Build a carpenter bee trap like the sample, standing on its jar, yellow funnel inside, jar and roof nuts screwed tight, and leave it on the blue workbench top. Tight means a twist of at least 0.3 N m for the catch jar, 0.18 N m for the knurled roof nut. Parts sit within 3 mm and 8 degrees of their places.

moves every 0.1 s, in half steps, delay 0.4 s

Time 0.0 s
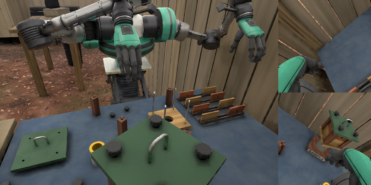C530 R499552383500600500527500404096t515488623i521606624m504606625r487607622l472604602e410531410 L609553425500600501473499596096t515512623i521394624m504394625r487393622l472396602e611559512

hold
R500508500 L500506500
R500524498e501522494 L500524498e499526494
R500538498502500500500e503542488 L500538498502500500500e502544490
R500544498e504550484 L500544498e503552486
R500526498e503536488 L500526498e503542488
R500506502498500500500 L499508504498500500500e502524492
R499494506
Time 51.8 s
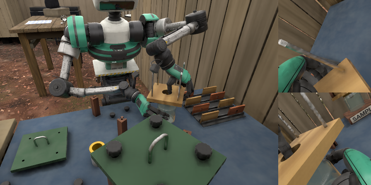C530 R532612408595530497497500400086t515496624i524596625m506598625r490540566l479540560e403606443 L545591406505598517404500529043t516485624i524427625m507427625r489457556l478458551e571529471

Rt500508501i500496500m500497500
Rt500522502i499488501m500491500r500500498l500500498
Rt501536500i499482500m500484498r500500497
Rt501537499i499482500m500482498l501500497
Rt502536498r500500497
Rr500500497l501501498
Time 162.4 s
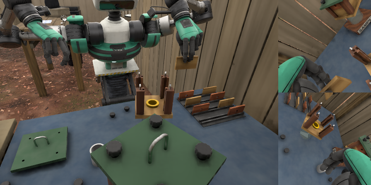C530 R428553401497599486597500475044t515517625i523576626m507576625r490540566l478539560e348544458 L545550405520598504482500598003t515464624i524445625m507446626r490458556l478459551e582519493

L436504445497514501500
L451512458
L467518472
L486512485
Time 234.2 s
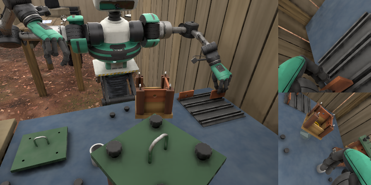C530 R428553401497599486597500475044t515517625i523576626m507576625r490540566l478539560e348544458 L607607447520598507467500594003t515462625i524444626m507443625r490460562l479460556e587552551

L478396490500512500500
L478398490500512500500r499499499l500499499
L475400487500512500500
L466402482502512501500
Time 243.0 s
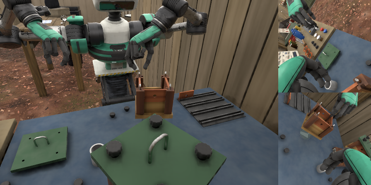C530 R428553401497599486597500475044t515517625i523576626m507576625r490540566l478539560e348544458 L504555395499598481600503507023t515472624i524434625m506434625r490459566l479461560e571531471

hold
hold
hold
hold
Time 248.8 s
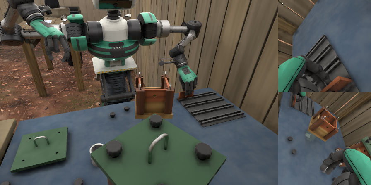C530 R425553410497599486597500475044t515517625i523576626m507576625r490540566l478539560e345544468 L567614450520598507467500594006t515466625i523444625m507445626r490459566l479461560e590550544

Lt501485496i499503498m499506498r500500497
L500496500i499505498m500506497l501500497
L500474500t501488496i499505498m500507497r500500497
L498450499r500500497l501499497
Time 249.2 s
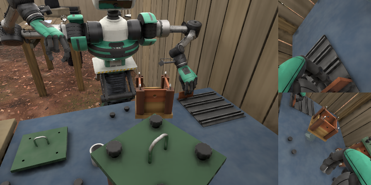C530 R425553410497599486597500475044t515517625i523576626m507576625r490540566l478539560e345544468 L567614450520598507467500594005t515466625i524446626m506446625r490459566l479461560e590550544

L489434501
L477426501500502500500r500500497l500500498
L465418499500504500500l500500498
L456410498502506501500r499499497l500500498
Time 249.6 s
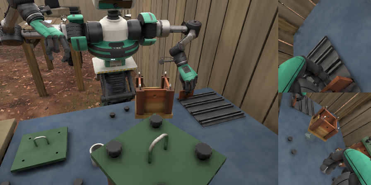C530 R425553410497599486597500475044t515517625i523576626m507576625r490540566l478539560e345544468 L567610450520598507467500594003t515464624i524445625m507446626r490459562l479461556e590550545

L453408497502506501500
L453408497500506500500l500499498
Re502500501 L453408497500504500500e503464454
L452406499502504501500r500499499l500499499
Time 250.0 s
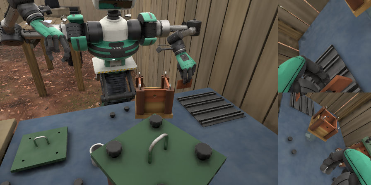C530 R425553410497599486597500475044t515517625i523576626m507576625r490540566l478539560e345544468 L561594450520598506469500595003t515464624i524445625m507446626r491459559l479460553e590548544

L451406496502506501500
L449410493500506500500
L445414488500506500500
L439422480500508500500e480442434
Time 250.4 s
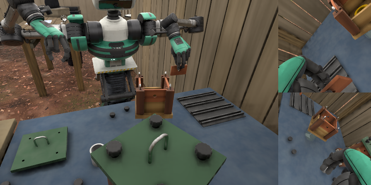C530 R425553410497599486597500475044t515517625i523576626m507576625r490540566l478539560e345544468 L551574449520598505473501596003t515464624i524445625m507446626r490459557l479459551e591542536

L430442464502510501500
L427464448502512501500
L433484431500514500500
L441496417497514501500
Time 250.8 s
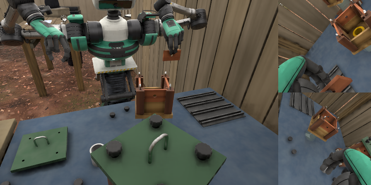C530 R425553410497599486597500475044t515517625i523576626m507576625r490540566l478539560e345544468 L540555448521598504477500597003t515464624i524445625m507446626r490458557l478459551e589532523

L455500409499514502500e462486430
L467500404500512500500e460488436
L475500405498512499500e462494443
L481502411496510501500e466500451
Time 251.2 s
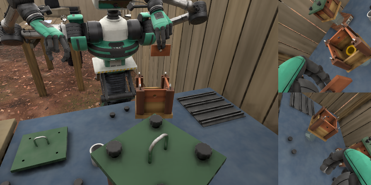C530 R425553410497599486597500475044t515517625i523576626m507576625r490540566l478539560e345543468 L525548435521598503486500599003t515464624i524445625m507446626r490458557l478459551e582522506

L488512435497508501500t500489497m499508496r500499499e479506468
L494520460
L500516481
hold
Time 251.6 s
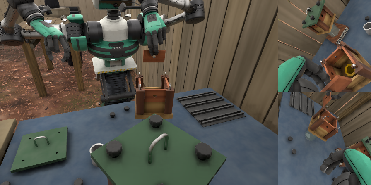C530 R425553410497599486597500475044t515517625i523576626m507576625r490540566l478539560e345543468 L517548415521598502495499600003t515464624i524445625m507446626r490458557l478459551e573520492

L502500501
L501500503498502499500
hold
L500500500
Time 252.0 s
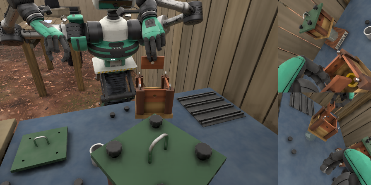C530 R425553410497599486597500475044t515517625i523576626m507576625r490540566l478539560e345544468 L516551408521598501498499600003t515464625i524445625m506447625r490457556l478459551e569521486

hold
L501502498503502499500
L499506497506506496500
L499514497506506496500
L499520497504506495500
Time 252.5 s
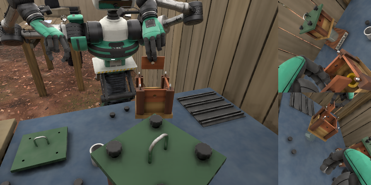C530 R425553410497599486597500475044t515517625i523576626m507576625r490540566l478539560e345543468 L516551408521598500499500600003t515464625i524445625m506447625r490457556l478459551e570521487

L500526500
L500528500
L502518501
hold
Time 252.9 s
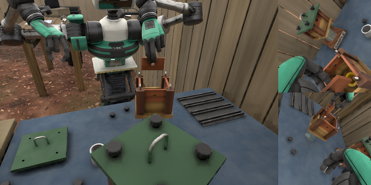C530 R425553410497599486597500475044t515517625i523576626m507576625r490540566l478539560e345543468 L516553407523597503501497600003t515464625i524445625m506447625r490457556l478459551e569521486

L499500502
hold
hold
hold
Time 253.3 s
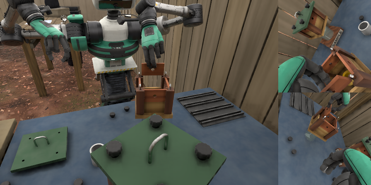C530 R425553410497599486597500475044t515517625i523576626m507576625r490540566l478539560e345544468 L516558407525597503503496600003t515464625i524445625m506447625r490457556l478459551e570523485

L500500500
L501500498502498501500
L501502498
L500504500
L500506500
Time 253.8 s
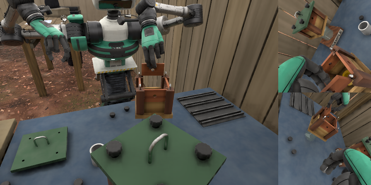C530 R425553410497599486597500475044t515517625i523576626m507576625r490540566l478539560e345543468 L516558407525597503503496600003t515464625i524445625m506447625r490457556l478459551e570523485

L500508500
L500508500
L500508500
hold
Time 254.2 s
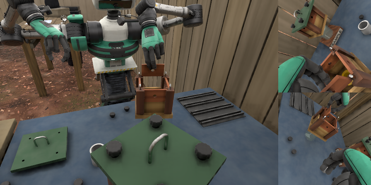C530 R425553410497599486597500475044t515517625i523576626m507576625r490540566l478539560e345543468 L516559407524597504502495600003t515464625i524445625m506447625r490457556l478459551e569524485

L499502502
hold
hold
hold
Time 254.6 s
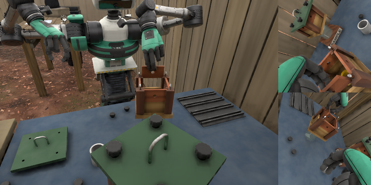C530 R425553410497599486597500475044t515517625i523576626m507576625r490540566l478539560e345543468 L516561407524597504502495600003t515464625i524445625m506447625r490457556l478459551e570524485

L500522500
L500544500
L500552500e506516500
L500546500e506512502
L499528502
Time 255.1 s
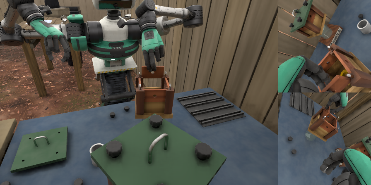C530 R425553410497599486597500475044t515517625i523576626m507576625r490540566l478539560e345543468 L516561407524597504502495600003t515464625i524445625m506447625r490457556l478459551e570525485

hold
hold
hold
Rt500504500i500496500m500497500 Lt499492497i499503499m500506496
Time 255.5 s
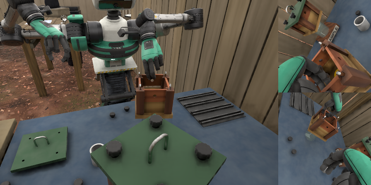C530 R425553410497599486597500475044t515517625i523576626m507576625r490540566l478539560e345544468 L516571407525597504502496600003t515464625i524445625m506447625r490457556l478459551e571528484

Rt500506500i500494500m500495500 L500500500500502500500t500497499i500501500m500502499
Ri500494500m500495500 Lt500501500i500499500m500499500
R499502497500502500500t500505500i500495500m500495500 L500494500t500501500i500499500m499499500
R496518480503514499500t500502500i500498500m500499500 L500472500t500502500i500498500m500498500
R493538458503530499500t500507498i500496499m500497499r500500499l501500499 L503446503t500502500i500497500m500498500
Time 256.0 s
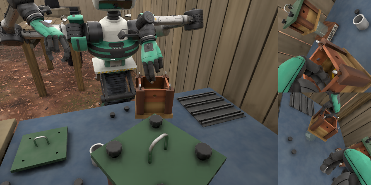C530 R425553410497599486597500475043t515518625i523575626m507576625r490540566l478539560e345544467 L516572407524597504502496600004t515465625i524445625m506447625r490457556l478459551e571528484

R489556437505544497500t500502500i500498500m500499500r499500500l501500500 L518436517499506502500t500505500i500494500m500493500r500501501l500501501
R488568424505552497500t500505499i500497499m500497499r500500499l500500499 L540442532499516504500t500505500i500493500m500490500r500501502l501502503
R489572420505556497500t500499500i500501500m500499500r500500501l500500501 L563460551499526504500i500494500m500492500r500502506l501502505e557510581
R490574418505558497500t500499500 L581476565500532506500t500501500r500501504e564520604
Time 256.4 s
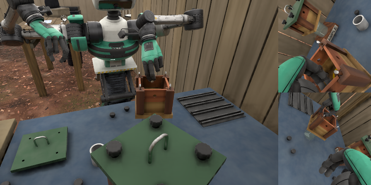C530 R424554409497599487596500471030t515524625i523569626m507570625r490540566l478539560e345544467 L516570407524597504503496600007t515467625i524444625m506445625r490457556l478459551e571528485

R488574418504560495500m500500501 L587484574500534506500r500503504
R486576417502560494500 L587488574500534506500r500502503l500500502
R484574416500558494500r500500499 L587488574501534504500r500501503
R484574416502558494500 L588488572501536504500l500500502
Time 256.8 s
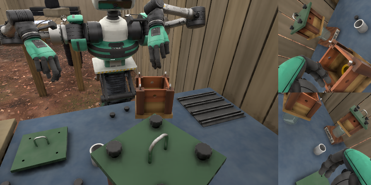C530 R422568394495600493579500439023t515528624i523566625m507567625r490540566l479539559e346545466 L523559413523597500514496599021t515472625i524436625m506436625r490459559l479461554e578527494

R487572420501556496500 L584486569502536507500l500500502
R488570428499552496500e535496453 L581488565502534507500r500499501
R493562453499534497500 L566490554503526505500r500499501
R495550477498516499500 L548494539501520503500r500499501
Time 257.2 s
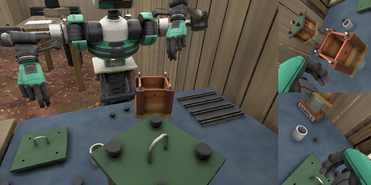C530 R419584376497600498546500411026t515527624i523567625m507568625r490540567l479539560e349544459 L542556428518598495538498592022t515472625i524435625m506434625r490461564l479461557e589535519

R496530494 L525496521
R498510499 L508498507502504501500
hold
hold
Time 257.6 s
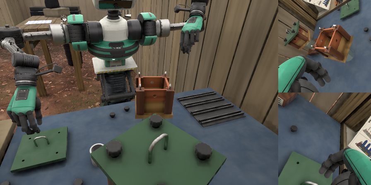C530 R416598362500600501514501401026t515526624i523567625m507568625r490540566l479539560e356544450 L558553441512599491559500581022t515472625i524435625m506434625r490460565l478461559e590541536

R500514500500498500500
R497528501500496500500
R496536501
R498534499
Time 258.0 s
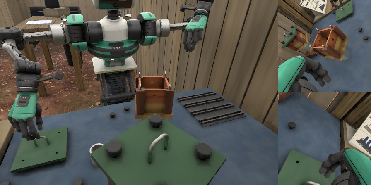C530 R416602361500600500511500401026t515526624i523567625m507568625r490540566l479539560e356545450 L561552444511599491563500577022t515472625i524435625m506434625r490460566l478461559e590542538

R500532500
R500528500
R500516500
R500504500
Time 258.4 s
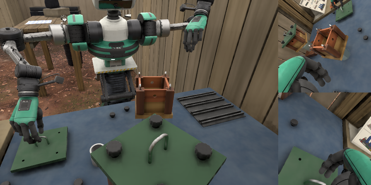C530 R416607361500600500513500401026t515526624i523567625m507568625r490540566l479539560e356546450 L561553444511599491563500577022t515472625i524435625m506434625r490460566l478461559e590542538

hold
hold
Rt500504500i500496500m500495500
hold
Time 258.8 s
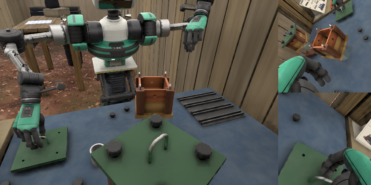C530 R416613361500600500513500401026t515526624i523567625m507568625r490540566l479539560e357547449 L561553444511599491563500577022t515472625i524435625m506434625r490460566l478461559e590542538

Rt500504500i500495500m500494500
Rt500504500i500495500m500494500
Ri500495500m500494500
Rt500504500i500495500m500494500
Rt500504500i500495500m500494500
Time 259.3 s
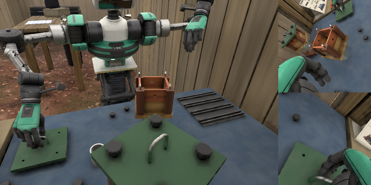C530 R416613361500600500513500401019t515530624i523564625m507563626r490540566l479539560e357547449 L561553444511599491563500577022t515472625i524435625m506434625r490460566l478461559e590542538

Rt500504500i500495500m500494499
Rt500504500i500495500
Rt500504500i500495500m500498500
R502486501t500504500
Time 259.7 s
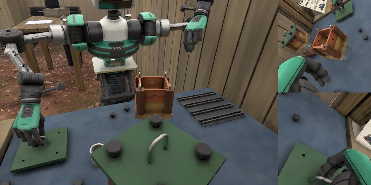C530 R416613361500600500513500401008t515534624i524558625m507556626r490540566l479539560e357547449 L561553444511599491563500577022t515472625i524435625m506434625r490460566l478461559e590542538

R504464501t500504500
R515440505500502500500t500501500m500499500
R533422513500504500500t500506498i499496499m499495498r500500499l500500499e506476494
R549412519500504500500t501514495i498492497m499492496r500500497l500500497
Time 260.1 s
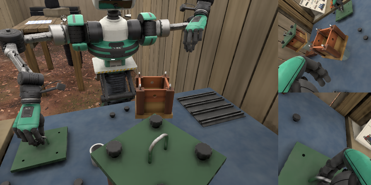C530 R416613361500600500513500401000t515539624i524552626m507551625r490540566l479539560e357547449 L561553444511599491563500577022t515472625i524435625m506434625r490460566l478461559e590542538

R553408518500504500500t502520491i497489495m499490494l501500497
R553410518500504500500t502519492m499491495r500500497
R553410518500504500500t502519492i497490496m499491495r500500497l501501498
R553410518502504501500l501500498
